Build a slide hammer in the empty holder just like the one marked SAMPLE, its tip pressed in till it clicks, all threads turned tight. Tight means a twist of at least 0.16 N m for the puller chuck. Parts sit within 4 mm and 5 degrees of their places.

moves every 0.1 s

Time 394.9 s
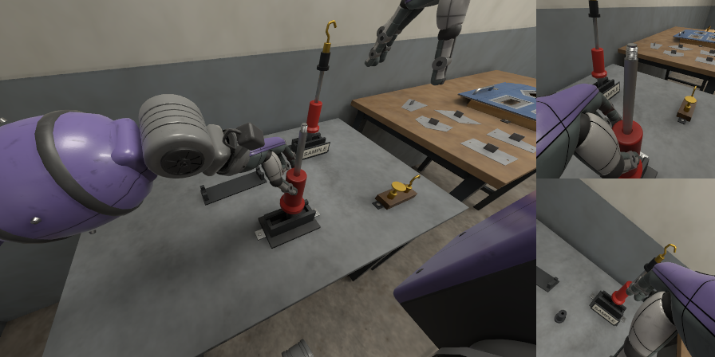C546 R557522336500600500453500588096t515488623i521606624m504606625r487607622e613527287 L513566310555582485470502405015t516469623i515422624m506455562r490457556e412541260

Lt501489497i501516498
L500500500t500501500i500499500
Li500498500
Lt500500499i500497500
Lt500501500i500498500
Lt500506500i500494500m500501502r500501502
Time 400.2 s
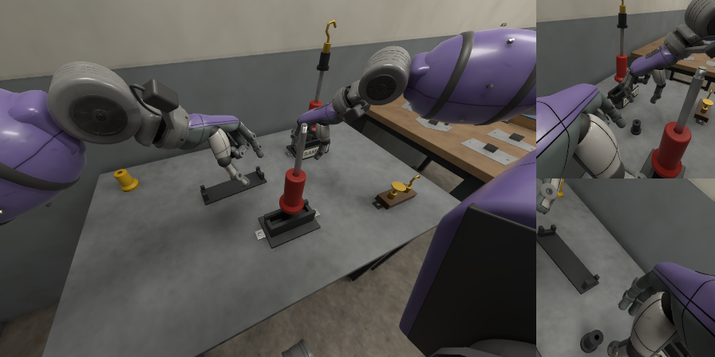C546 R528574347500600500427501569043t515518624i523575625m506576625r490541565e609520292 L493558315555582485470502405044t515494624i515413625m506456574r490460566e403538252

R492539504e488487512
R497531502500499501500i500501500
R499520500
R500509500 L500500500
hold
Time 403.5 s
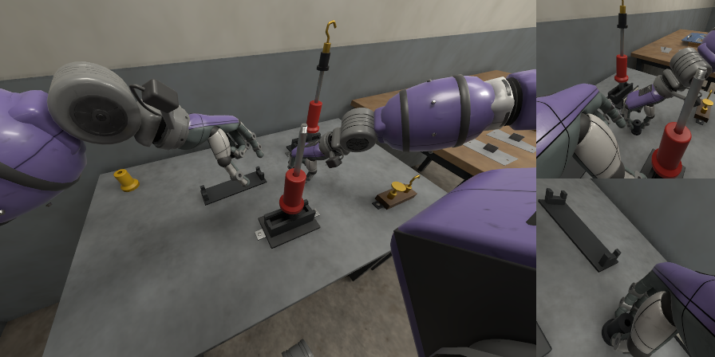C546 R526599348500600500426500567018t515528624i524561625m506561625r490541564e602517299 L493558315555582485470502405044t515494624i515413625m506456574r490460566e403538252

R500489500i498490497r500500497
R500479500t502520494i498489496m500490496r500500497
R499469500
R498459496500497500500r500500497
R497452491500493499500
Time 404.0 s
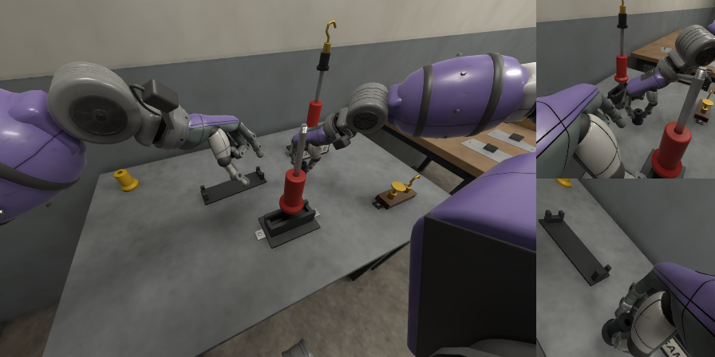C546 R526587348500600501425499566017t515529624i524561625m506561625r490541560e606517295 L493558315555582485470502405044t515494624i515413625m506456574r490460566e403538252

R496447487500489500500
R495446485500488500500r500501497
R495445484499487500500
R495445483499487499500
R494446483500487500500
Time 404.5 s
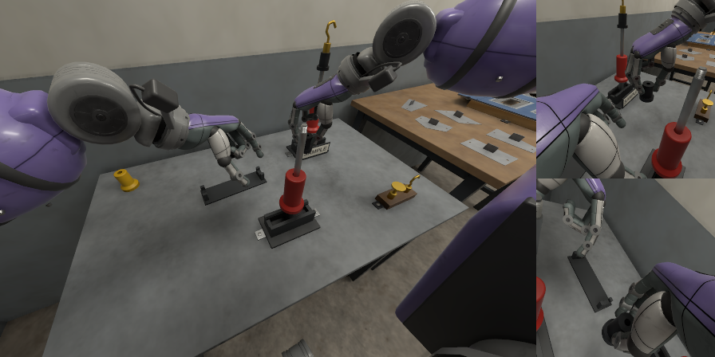C546 R523559340500600500413500549017t515529624i524561625m506561625r490542557e609514291 L493558315555582485470502405044t515494624i515413625m506456574r490460566e403538252

R494445484500487500500r500501499
R495445484500486500500
R494446483500486500500
R493449479499486500500
R492453475499485500500
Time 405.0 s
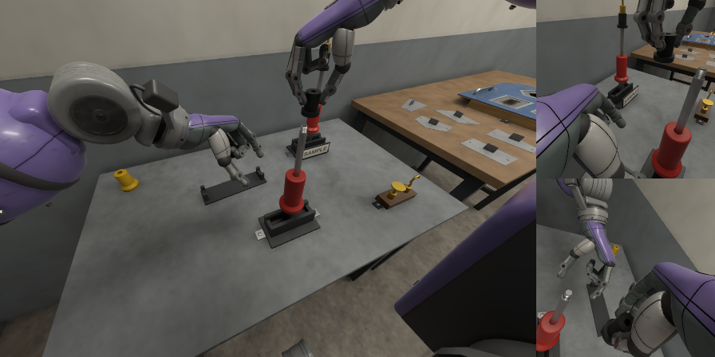C546 R520529329500600500403500524017t515529624i524561625m506561625r490543556e605501289 L493558315555582485470502405044t515494624i515413625m506456574r490460566e403538252

R490466470500484500500
R488481463500482500500
R489496463500483500500
R491506471499487500500
R494508482499492500500
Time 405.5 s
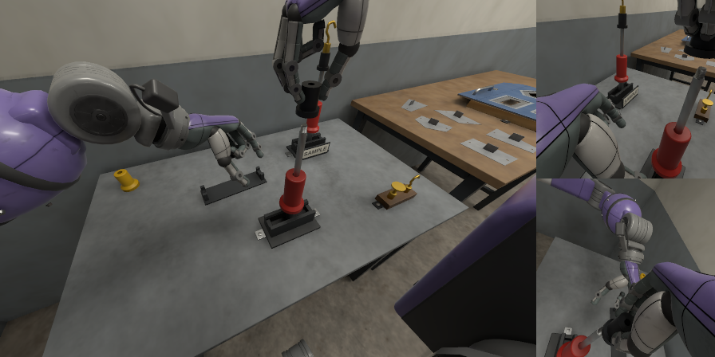C546 R514524313500600501400500496017t515529624i524561625m506561625r490543556e603497288 L493558315555582485470502405044t515494624i515413625m506456574r490460566e403538252

R497505492
hold
hold
hold
R500503499499500501500
R500507499498500502500
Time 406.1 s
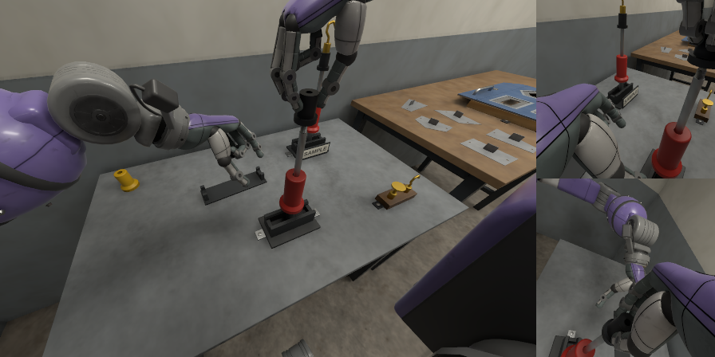C546 R514526311499600499400499495017t515529624i524561625m506561625r490543556e604498289 L493558315555582485470502405044t515494624i515413625m506456574r490460566e403538252

R500508499
R500507500
R500504500
hold
hold
Re500505503
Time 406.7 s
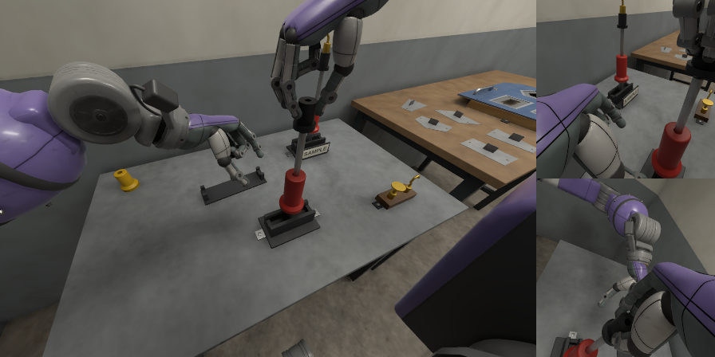C546 R514528311498600499400498495017t515529624i524560625m506561625r490543556e604500289 L493558315555582485470502405044t515494624i515413625m506456574r490460566e403538252

Re500511507
Re499514510
Re499513509
Re498513509
Re498512508 L500500500
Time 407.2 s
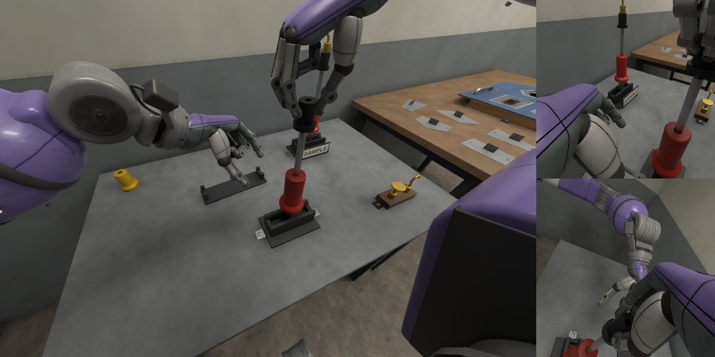C546 R514528311498600499400498495017t515529624i524560625m506561625r490543556e604505293 L493558315555582485470502405044t515494624i515413625m506456574r490460566e403538252

Re498512508
R500501500500503500500
R500501500500520499500
R500501500500539499500
R501501499500549500500t504520494m499491497r500501500e506500493
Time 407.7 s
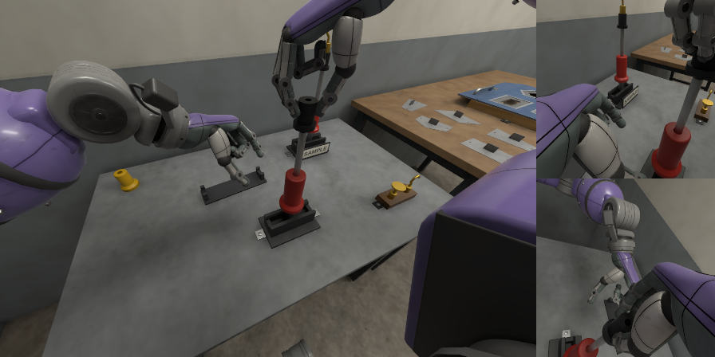C546 R514528311499600499405499531017t514529624i524560625m506561625r490543556e605508293 L493558315555582485470502405044t515494624i515413625m506456574r490460566e403538252

R501501500500550501500
R500501500500550500500
R500501500500551500500
R500501500500551500500e476457498
R500501500500551499500
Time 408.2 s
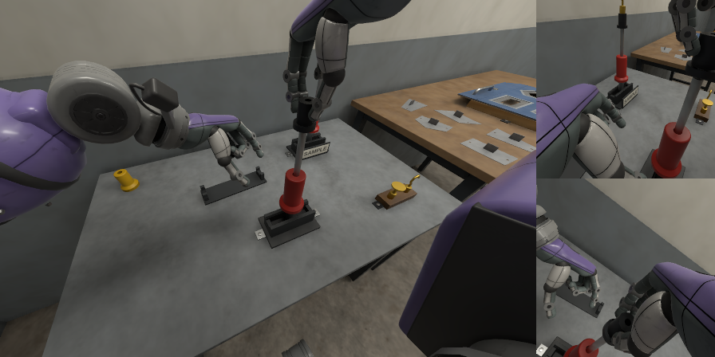C546 R514528311498600500465499594017t515529624i524560625m506561625r490543556e600496292 L493558315555582485470502405044t515494624i515413625m506456574r490460566e403538252

R500501500500551499500
R500501500500551499500e455451495
R500501499500551499500
R499501500500551500500
R499501500500550500500e454479505
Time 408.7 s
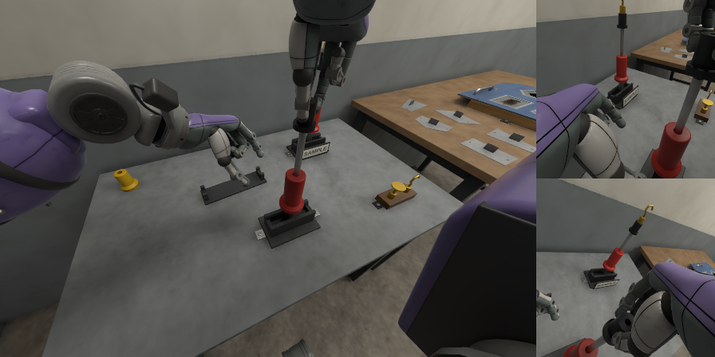C546 R514528311499600502553499585016t514529624i524560625m506561625r490544556e578472289 L493558315555582485470502405044t515494624i515413625m506456574r490460566e403538252

R500501500500550500500e457491513
R500501500500551500500e462498515
R500502500500547500500e472505517
R501502500499530500500 Le500497500
R501502500499512500500
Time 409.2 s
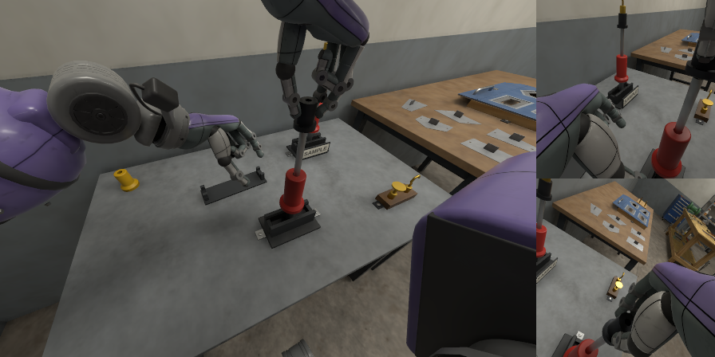C546 R515528311501600502595499530017t515529624i524560625m506561625r490544556e563472296 L493558315555582485470502405044t515494624i515413625m506456574r490460566e403538252

hold
hold
Rt503515495i499492497m500493497
R500502501500498501500t501505499i500497499m500498499
R500502500500497500500t500499500i500501500m500501500
R499502500499494500500t500499500i499502500m500502500
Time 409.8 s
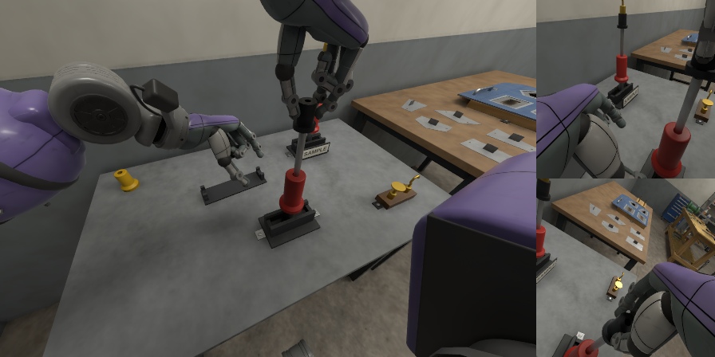C546 R515528311501600502595498531018t515528624i524561625m506561625r490544556e562471296 L493558315555582485470502405044t515494624i515413625m506456574r490460566e402537252

R499502500499476500500t500499500i499502500m500502500e511500495
R499503500499455501500t500498500i500502500m500502500
R500502499500445501500t500495500i500507500m500507500r500499502
R500502500500444500500t500491500i500511500m500512500r500499505e545518497
R500502501500442500500t500494500r500499505
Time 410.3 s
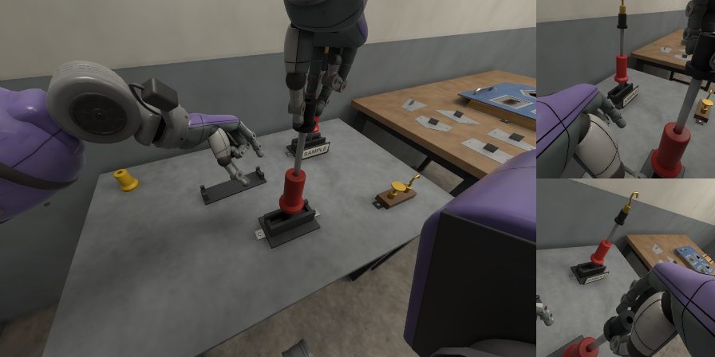C546 R514529311500600502559499581028t515524624i524567625m506567625r490543557e576476294 L493558315555582485470502405044t515494624i515413625m506456574r490460566e402537252

R500502500500442500500t500498500i500505500m501505500r500499505
R500502500500443500500r500499505
R500502500500443500500i500499500r500499504
R500502500499443500500m500499500r500499503
R501502500500443500500r500499502
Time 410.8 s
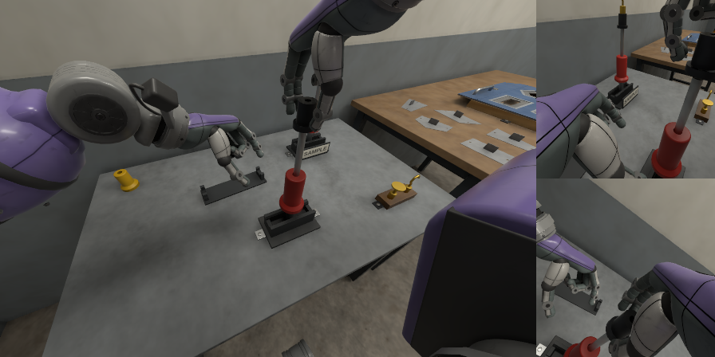C546 R514530311499600501461499592038t515520624i524574625m507574625r490541564e600499294 L493558315555582485470502405044t515494624i515413625m506456574r490460566e402537252

R501503500500443500500
R500503501500442500500
R500502501500442500500e500516506
R500502501500443500500
R500503500501444500500
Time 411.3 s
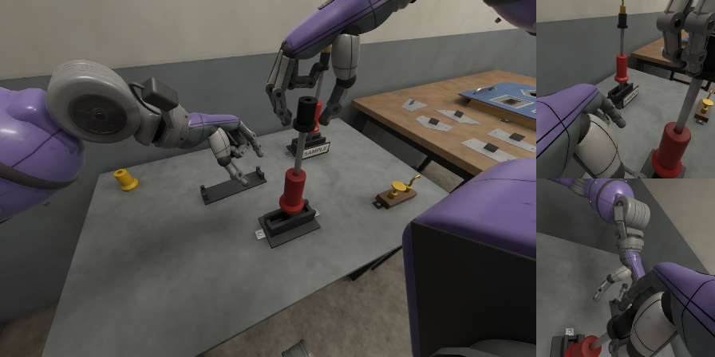C546 R514531311499600499400500504038t515521624i524573625m506573625r490540566e604511295 L493558315555582485470502405044t515494624i515413625m506456574r490460566e402537252

R500502500501444500500
R500502500501442500500e470486524
R499502501500442500500
R499503501500442500500
R499503500501443500500
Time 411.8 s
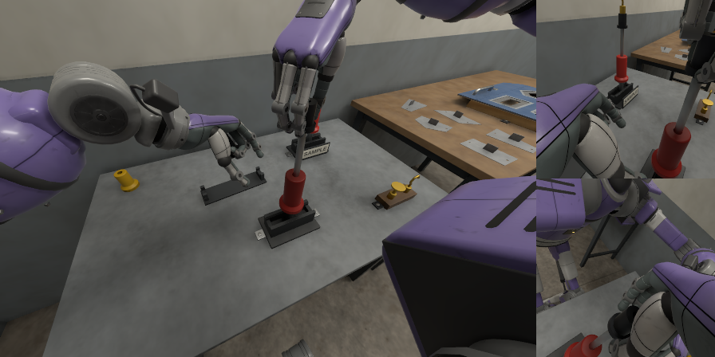C546 R514533311500600499445499417038t515521624i524573625m506573625r490540566e589505307 L493558315555582485470502405044t515494624i515413625m506456574r490460566e402537252

R500502499501444500500
R500502500501444500500
R500502500501448500500
R499503500501452500500e468470497
R499502500501464499500e477460487
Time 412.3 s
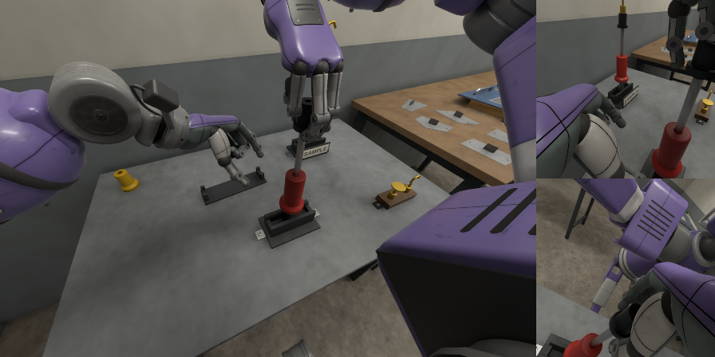C546 R514534311499600500536500407038t515521624i524573625m506573625r490540566e569497313 L493558315555582485470502405044t515494624i515413625m506456574r490460566e402537252

R501499499500482499500
R501500500500495500500
hold
hold
Rt500504500i500495500m500495500
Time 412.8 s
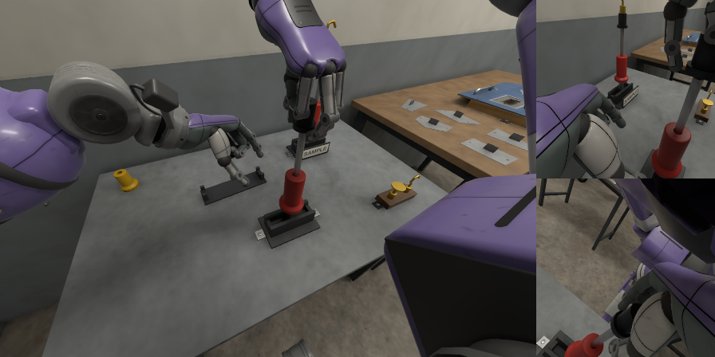C546 R514534311500600500551500414038t515521624i524573625m506573625r490540566e566491311 L493558315555582485470502405044t515494624i515413625m506456574r490460566e402537252

hold
Ri500495500m500495500
Rt500503500i500494500m500495500
Rt500503500m500495500
Rt500499500i500499500m500499500
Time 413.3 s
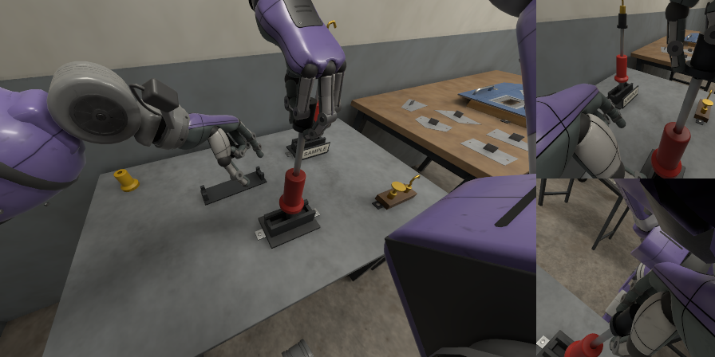C546 R514534311500600500551500414028t515524624i524566626m506567626r490540566e566491311 L493558315555582485470502405044t515494624i515413625m506456574r490460566e402537252

Rt501510498i499496498m500496498r500500499
Rt502521494i498491497m500492496r500500497
Rt503529491i498487496m499488495
Rt502526491i498487496m499488495r500500497
R500499500500512500500t502526492i498485496m499486495r500500497
R500499500500532500500
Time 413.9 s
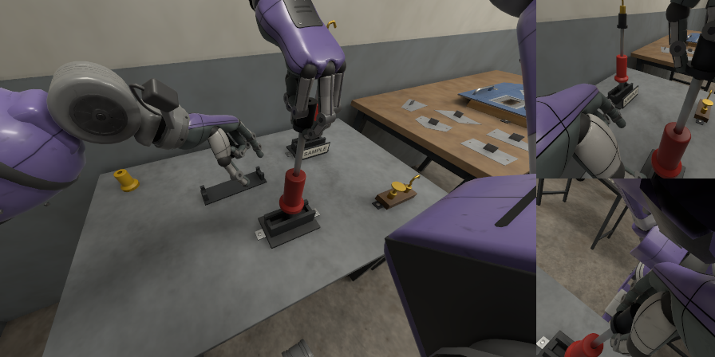C546 R514534311500600500550500413025t516527624i524566625m506567625r490540563e567491311 L493558315555582485470502405044t515494624i515413625m506456574r490460566e402537252

R500500500500547500500r500500497
R500500500500552500500t502526491r500501497
R500500500500554500500
R500500500500555500500r500501497
R500500500500553500500
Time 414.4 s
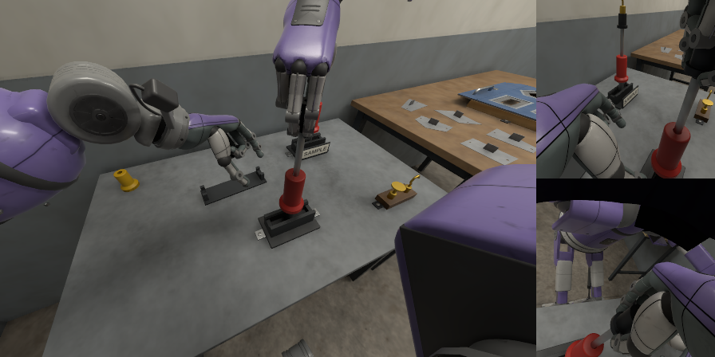C546 R514534311500600500467500406024t515526624i524565625m506566625r490541558e585494304 L493558315555582485470502405044t515494624i515413625m506456574r490460566e402537252

R500500500500554500500
R500500500500554501500t502527491i498487496r500501499
R501500500500554501500
R501500499500553500500
R500500499500554500500
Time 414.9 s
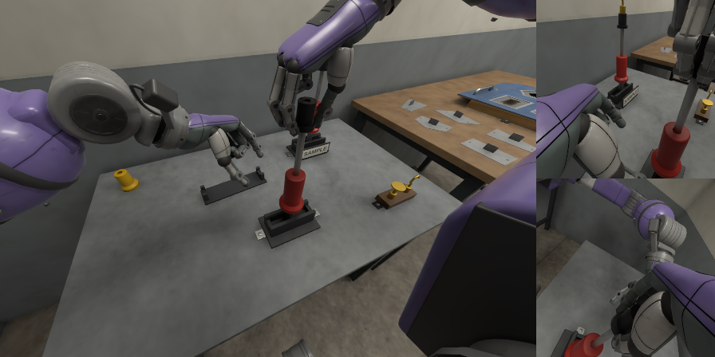C546 R514534311500600500401500483024t514526624i524565625m506566625r490543556e604503292 L493558315555582485470502405044t515494624i515413625m506456574r490460566e402537252

R500500500500553500500
R500500500500553500500
R500500500500554500500e499470479
R500500500500555500500
R500500500499555500500
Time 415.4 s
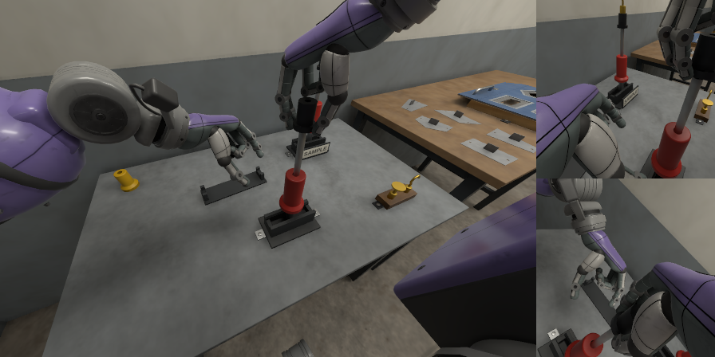C546 R514534311500600500429500571024t514526624i524565625m506566625r490543556e606493281 L493558315555582485470502405044t515494624i515413625m506456574r490460566e402537252

R500500500499554500500t504527491r500501500
R501500500500554500500e454444483
R500500500500554500500e451462503
R500500501500555501500e450476521
R500500501500554501500e451488530
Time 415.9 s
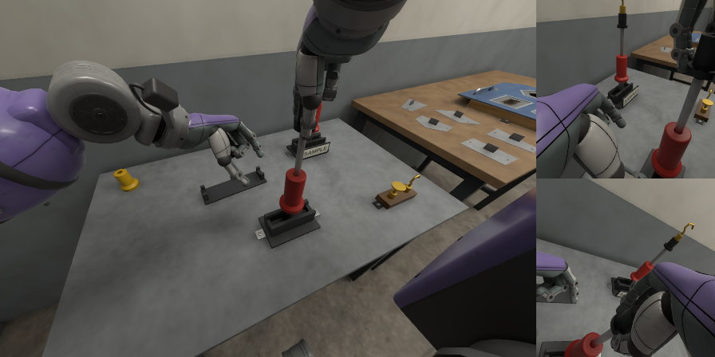C546 R514534311500600500519500598024t514526624i524565625m506566625r490543556e583468278 L493558315555582485470502405044t515494624i515413625m506456574r490460566e403537252

R500500500500553500500e453496533
R500500500500553500500e457502531
R500500500500541500500e469506525
R500500500500522499500
hold
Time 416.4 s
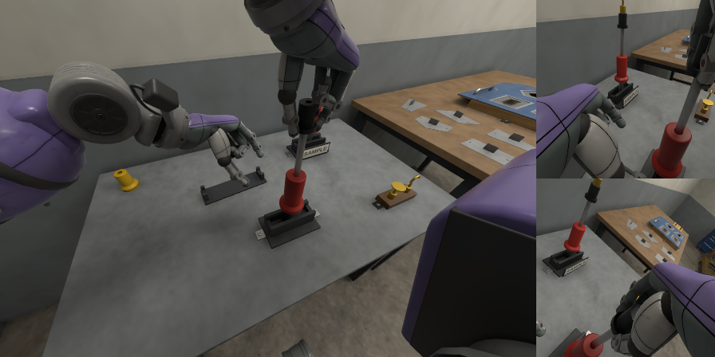C546 R514534311500600500581500559024t514526624i524565625m506566625r490543556e565469291 L493558315555582485470502405044t515494624i515413625m506456574r490460566e403537252

hold
hold
R500500500500499501500t502514496i499493498m500493497
R500500500500498501500t499500500i500499500m500499500
R500500500500498500500t500499500i500501500m500501500
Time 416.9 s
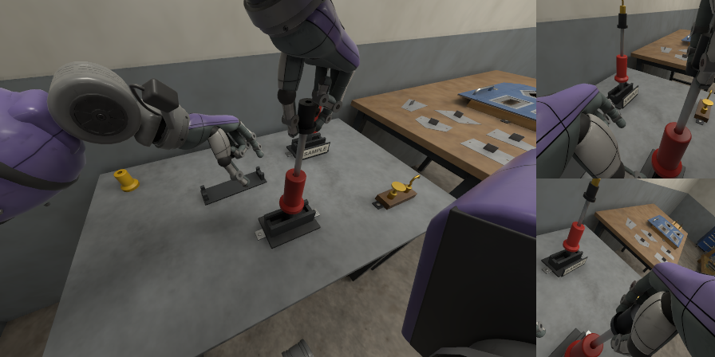C546 R514534311500600500581500558025t514526624i524566625m506567625r490543556e566469291 L493558315555582485470502405044t515494624i515413625m506456574r490460566e402537252

R499500500500494500500t500499500i500502500m500502500
R499500500500477500500t500499500i500502500m500502500e518509503
R500500500500459500500t500498500i500502500m500503500
R501500500500450500500t500496500i500505500m500504500r500498504
R501500499500447500500t500497500r500497506
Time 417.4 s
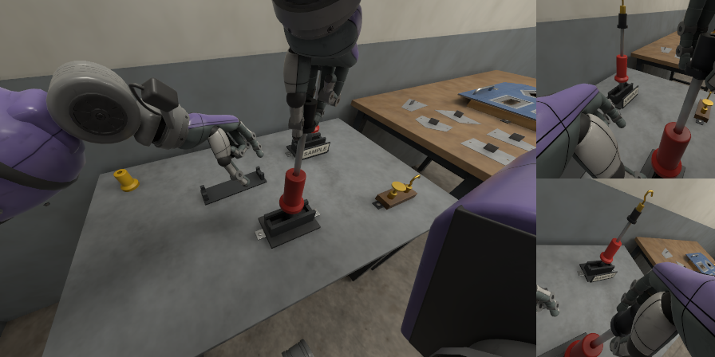C546 R514534311500600500551500586031t514523624i524569626m506570626r490543556e577475292 L493558315555582485470502405044t515494624i515413625m506456574r490460566e402537252

R500500500500446500500i500503500r500497507e552544506
R501500500500446500500r500499505
R501500501500448500500t501500500r500500504
R500500500500447500500
R500501500500447500500r500500502
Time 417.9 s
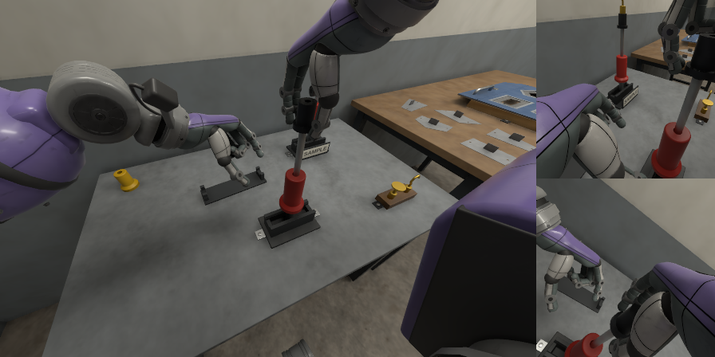C546 R514534311500600500450500587037t515521624i524573626m506573626r490540565e601500293 L493558315555582485470502405044t515494624i515413625m506456574r490460566e402537252

R501501500500447500500
R501500501500447500500
R500500501500447500500
R500500501500447500500e494505509
R500500501500446500500
